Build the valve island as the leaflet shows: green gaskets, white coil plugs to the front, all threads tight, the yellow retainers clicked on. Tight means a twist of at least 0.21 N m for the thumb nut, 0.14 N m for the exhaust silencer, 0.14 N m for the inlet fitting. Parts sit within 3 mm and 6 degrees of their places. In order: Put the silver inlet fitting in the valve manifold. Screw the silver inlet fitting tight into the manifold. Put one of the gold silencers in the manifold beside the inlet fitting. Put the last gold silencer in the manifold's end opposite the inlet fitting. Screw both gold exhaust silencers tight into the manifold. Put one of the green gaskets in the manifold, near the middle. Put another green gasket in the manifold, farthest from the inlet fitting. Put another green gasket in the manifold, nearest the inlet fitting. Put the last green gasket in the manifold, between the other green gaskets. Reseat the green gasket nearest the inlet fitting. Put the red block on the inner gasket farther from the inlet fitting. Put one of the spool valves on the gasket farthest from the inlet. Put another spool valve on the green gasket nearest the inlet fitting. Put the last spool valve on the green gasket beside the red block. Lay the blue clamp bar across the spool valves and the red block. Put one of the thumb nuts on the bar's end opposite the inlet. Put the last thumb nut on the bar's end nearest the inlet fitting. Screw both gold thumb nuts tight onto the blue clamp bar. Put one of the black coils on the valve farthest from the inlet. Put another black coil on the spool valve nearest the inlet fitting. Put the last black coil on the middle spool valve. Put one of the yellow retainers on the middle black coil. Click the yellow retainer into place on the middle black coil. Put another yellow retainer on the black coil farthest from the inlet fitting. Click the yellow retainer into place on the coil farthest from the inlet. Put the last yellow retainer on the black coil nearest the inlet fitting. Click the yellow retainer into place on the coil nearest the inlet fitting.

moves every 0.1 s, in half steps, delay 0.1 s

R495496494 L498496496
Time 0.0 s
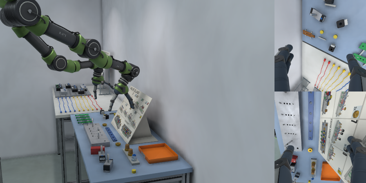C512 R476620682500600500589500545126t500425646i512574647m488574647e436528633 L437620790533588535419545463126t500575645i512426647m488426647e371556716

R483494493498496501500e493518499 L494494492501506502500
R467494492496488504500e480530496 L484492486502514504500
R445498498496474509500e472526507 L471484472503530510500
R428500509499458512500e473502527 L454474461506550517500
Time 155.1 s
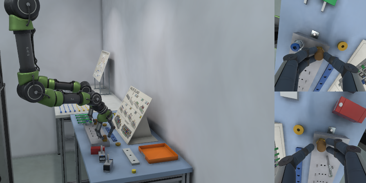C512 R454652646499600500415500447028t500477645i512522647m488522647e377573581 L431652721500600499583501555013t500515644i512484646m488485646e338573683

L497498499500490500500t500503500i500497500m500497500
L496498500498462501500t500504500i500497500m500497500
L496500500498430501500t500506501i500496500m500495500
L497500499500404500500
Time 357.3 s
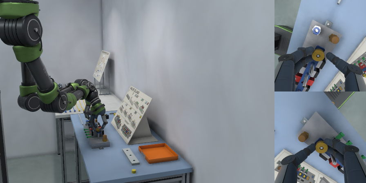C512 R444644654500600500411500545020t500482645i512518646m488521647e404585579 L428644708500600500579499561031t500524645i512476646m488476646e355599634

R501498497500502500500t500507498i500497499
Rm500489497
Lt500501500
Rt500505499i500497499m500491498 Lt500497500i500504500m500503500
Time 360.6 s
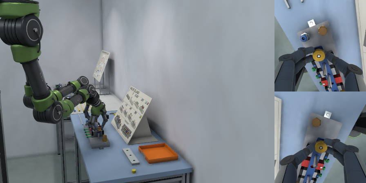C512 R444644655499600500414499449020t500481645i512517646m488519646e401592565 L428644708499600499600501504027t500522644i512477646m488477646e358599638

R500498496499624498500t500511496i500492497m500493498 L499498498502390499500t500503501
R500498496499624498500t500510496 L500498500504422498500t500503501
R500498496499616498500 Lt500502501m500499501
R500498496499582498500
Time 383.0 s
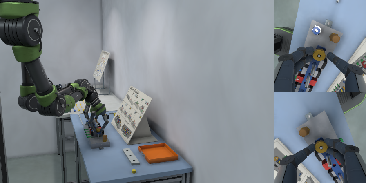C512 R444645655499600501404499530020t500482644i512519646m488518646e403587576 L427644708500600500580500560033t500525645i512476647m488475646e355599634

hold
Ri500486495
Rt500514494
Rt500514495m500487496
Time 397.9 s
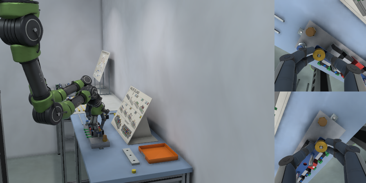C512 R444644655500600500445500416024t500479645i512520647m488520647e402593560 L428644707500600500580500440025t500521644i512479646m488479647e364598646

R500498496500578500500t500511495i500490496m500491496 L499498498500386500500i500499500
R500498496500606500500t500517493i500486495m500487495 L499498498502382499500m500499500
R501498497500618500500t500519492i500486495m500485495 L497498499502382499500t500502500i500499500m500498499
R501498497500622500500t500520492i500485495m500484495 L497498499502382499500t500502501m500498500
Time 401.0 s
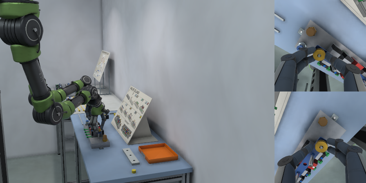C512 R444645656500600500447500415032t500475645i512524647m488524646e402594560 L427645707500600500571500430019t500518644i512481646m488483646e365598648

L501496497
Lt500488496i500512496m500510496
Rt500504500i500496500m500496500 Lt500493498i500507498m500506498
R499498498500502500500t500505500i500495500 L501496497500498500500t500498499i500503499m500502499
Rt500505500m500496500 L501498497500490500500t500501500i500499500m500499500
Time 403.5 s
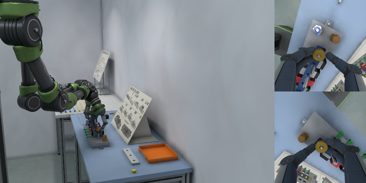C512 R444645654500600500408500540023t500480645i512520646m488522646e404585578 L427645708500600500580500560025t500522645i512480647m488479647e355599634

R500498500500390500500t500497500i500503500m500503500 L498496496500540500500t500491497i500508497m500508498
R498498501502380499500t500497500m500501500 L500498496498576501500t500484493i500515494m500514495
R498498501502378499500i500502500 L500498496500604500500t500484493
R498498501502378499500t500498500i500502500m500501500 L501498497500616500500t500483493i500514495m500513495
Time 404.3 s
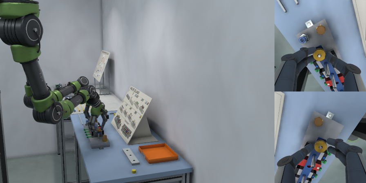C512 R444645655500600499442500419032t500475645i512524646m488525647e402593561 L427645707500600500591501458019t500518644i512482646m488482646e362598644

L498496496500580500500
R499498498500498500500
Lt500484494m500513495
L501496497498502501500
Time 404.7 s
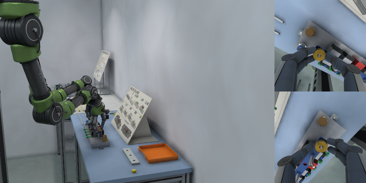C512 R444645655500600500446500416033t500474646i512525646m488525647e402594560 L427645707500600500571500429019t500518644i512482646m488482646e366598648

hold
hold
Rt500505500i500496500m500496500 L499496498500498500500t500489496i500511497m500510497
R498500496500502500500t500506500i500495500m500495500 L499496498502490499500t500496499i500504499m500503499
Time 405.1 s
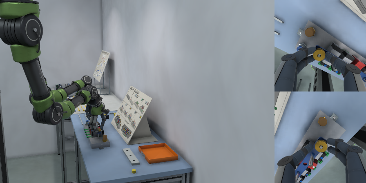C512 R444644655500600500446500416032t500475646i512524646m488525646e402594560 L427645707499600499571500429019t500518644i512482646m488481646e366598649

Rt500506500 L499496498502456499500t500501500i500499500m500499500
R498500496500508500500i500495500m500495500 L500498500502420499500t500502500i500498500m500498500
R500498496500540500500t500506498i500496499m500496499 L500498500500394500500t500503500i500497500m500497500
R500498496500578500500t500512495i500492497m500492497 L499498498500384500500t500503500i500497500
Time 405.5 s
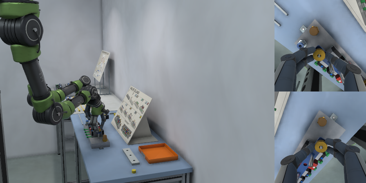C512 R444645655500600500440499420022t500480646i512519647m488520647e402593561 L428644707499600500592500460024t500521644i512480646m488478646e362598644

R501498497500608500500t500515494i500491497m500490497 L499498498500382500500
R500498496500620500500t500512495i500493498m500492497 L497498499502380499500i500498500
R500498496499624498500t500511496i500494498m500493498 L497498499502382499500t500502501i500498500m500499500
R500498496499624498500t500510496 L497498499504388498500t500502501i500498500m500499500
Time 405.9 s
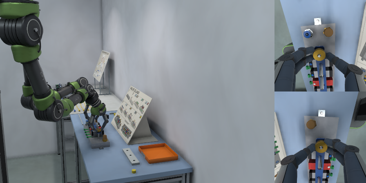C512 R444645655499600500403499475020t500482645i512518646m488519646e402591568 L427644708499600499595501530029t500523644i512477647m488477646e357599636

R500498496499624498500 L500498500504422498500t500503501m500499500
R500498496499616498500 Lm500499500
R500496496499582498500
hold
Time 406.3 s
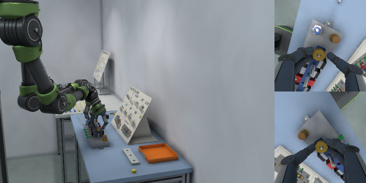C512 R444645654500600500409500542020t500482645i512519646m488520646e404585579 L428644708500600500580500560032t500525645i512476647m488476646e355599634

Rt500511496i500492497m500491497
hold
hold
R499496498500498500500t500505498i500496499m500495499 L498498496t500495500i500505500m500505500
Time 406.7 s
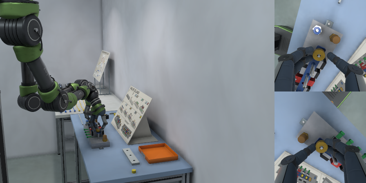C512 R444645654500600500411500546020t500483644i512519646m488520646e404584579 L428644708500600500580500560033t500525645i512476647m488476646e355599634

R499496498500490500500t500499500i500500501m500499500 L498498496
R499498498500456500500t500498500i500501500m500501500 Li500505500
R499498498500418500500t500497500i500502500m500503500 L498498496500508500500t500498499i500502499
R499500498500390500500t500497500i500503500m500504500 L500498496500540500500t500491497i500507498m500507498
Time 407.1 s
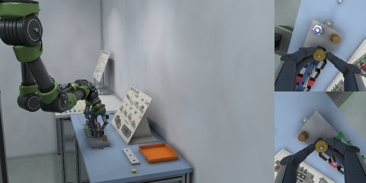C512 R444645655499600500403499526024t500480645i512521646m488521647e403586576 L427644708500600500580500559024t500521645i512480647m488479647e355599634

R497498499502380499500t500497500i500503500 L500498496500576500500t500484493i500512495m500513495
R498498501502378499500m500501500 L500498496500604500500t500481492i500515495m500514495
R498498501502380499500t500497500 L500498496500616500500i500515495
R497498499502380499500i500501500m500501500 L498496496500620500500t500484494i500514496m500511497
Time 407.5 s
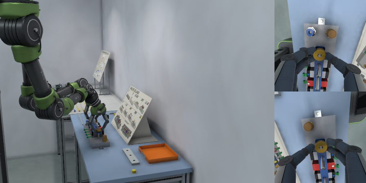C512 R444645655499600499411499455030t500477645i512523646m488524647e402592566 L427645707499600500599501511020t500519644i512481646m488483645e358599637

R497498499504386500500t500498501i500501500 L498496496499620498500t500488496i500511497m500507498
R499498498504420500500t500498501 L498496496499620498500
R502498499504458500500i500501500 L498496496499612498500t500486495i500512496m500509497
L498496496500580500500t500488496i500511496m500508497
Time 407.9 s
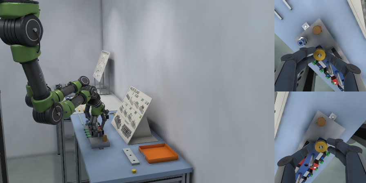C512 R444645655500600500445500416033t500474646i512524647m488525647e402593560 L427645707500600501582501443020t500519644i512481646m488482646e364598646

R499498498500498500500 Lt500486496i500513496m500510497
R498498496 L501496497498512501500t500488496i500511496m500508497
Lt500489496
Lt500491497i500510497m500506498
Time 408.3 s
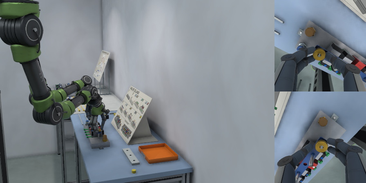C512 R444645655500600500446500416034t500474646i512525647m488525647e402594560 L427645707500600500571500429020t500518645i512480646m488482646e366598649

Rt500505500i500496500m500496500 Lt500493498i500508498m500505499
Rt500506500i500495500m500495500 L499498498500498500500t500498499i500503499m500502499
Ri500495500m500495500 L499498498502490499500t500501500i500499500m500499500
R498498496500502500500t500501500i500498500m500498500 L499498498502458499500t500502500i500498500m500498500
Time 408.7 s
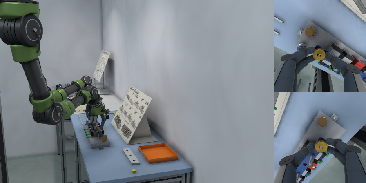C512 R444645655500600500446500416025t500479646i512521647m488521647e402594560 L427645707500600500572500430023t500520645i512479647m488481646e366598649

R498498496500510500500t500506498i500496499m500496499 L499498498500420500500t500503500i500497500m500497500
R498500496500542500500t500511495i500492497m500492497 L500498500500394500500t500503500i500496500m500497500
R498500496500578500500t500515494i500489496m500489496 L500498500500384500500i500497500
R500500496500606500500 L500498500502382499500t500502500m500498500
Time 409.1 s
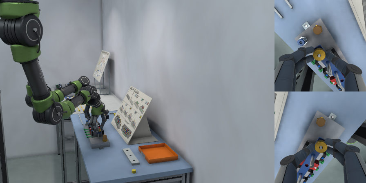C512 R444645655499600500430499429020t500481645i512519646m488519646e402593562 L428645707499600499597501477029t500523645i512476647m488477646e361599642

R500498496500620500500t500514495i500490497m500490497 L497498499502382499500t500502500
R500498496499624498500t500515494i500489497m500489497 L497498499504382498500
R500498496499624498500 L497498499504390498500t500502501m500499500
R498498496499624498500 L500498500504424498500
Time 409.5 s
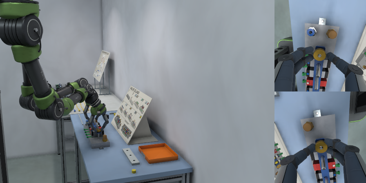C512 R444645655499600500400499493019t500482644i512518646m488519646e402590570 L427645708499600499589501546032t500525645i512475647m488476647e356599635

R498498496499616498500 L499498498502460499500
R500498496499582498500
Rt500513495i500490496m500490496 L498498496
hold
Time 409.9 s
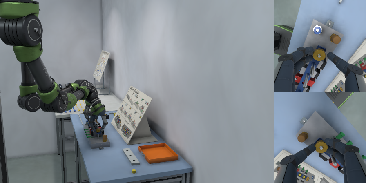C512 R444645654500600500411500546019t500482644i512518646m488519646e404585579 L427645708500600500579500561033t500526646i512475647m488475647e355599634

hold
hold
Rt500510497i500492498m500492498 L499498498t500495500i500504500m500504500
R499496498500490500500t500503499i500497499m500497499 L499498498500502500500t500494500i500505500m500505500
R499498498500456500500t500499500i500501500m500501500 Lt500494500i500505500m500505500
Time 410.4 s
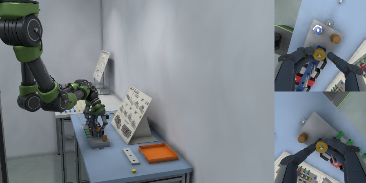C512 R444645654500600500411500546020t500482644i512519646m488519646e404585579 L427644708500600500579500561030t500524646i512477647m488477647e355599634

R499498498500418500500t500498500i500502500m500502500 L499498498500510500500t500498500i500501500m500501500
R499498498500390500500t500497500i500503500m500503500 L500498496500540500500t500494498i500505499m500504499
R497498499502380499500t500497500m500503500 L500498496500576500500t500488495i500509497m500508497
R498498501502378499500 L500498496500604500500t500485494i500512496m500511496
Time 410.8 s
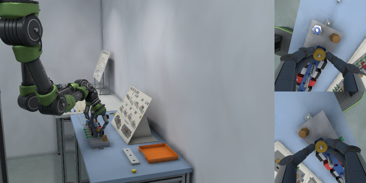C512 R444645655499600499400499500026t500479645i512522646m488522646e402590570 L427645708499600500587501550022t500520645i512480647m488481646e356599635

R498498501502378499500 L500498496500616500500t500487495i500510497m500508498
R498498501502378499500 L500498496499620498500i500510497m500508498
R497498499504386498500t500498500i500501500 L500498496499620498500
R499498498504420498500t500497500m500501500 L498498496499620498500
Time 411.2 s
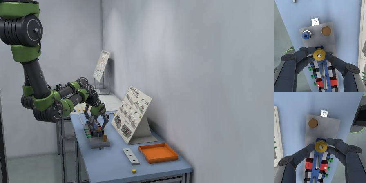C512 R444645655499600499426499433029t500478645i512523646m488523646e402593562 L427645707499600500599501484019t500518645i512481646m488482646e361599641

Ri500501500 L498498496499612498500t500489496
R500498500503488501500t500498500i500501500 L498498496499580498500
R499498498t500499500
Rt500499501
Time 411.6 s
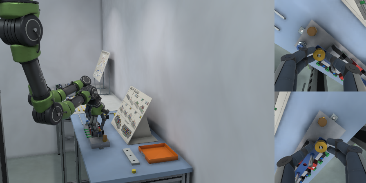C512 R444645655500600500446500416032t500475645i512524646m488524646e402594560 L427645707500600500572500431019t500518645i512481646m488482646e366598648

R498498496500500500500 Lt500490496i500509497
Lt500490497m500507498
Rt500504500i500497500m500497500 Lt500493498i500507498m500506498
Rt500505500i500496500m500496500 L499496498500498500500t500497499i500502499m500502499
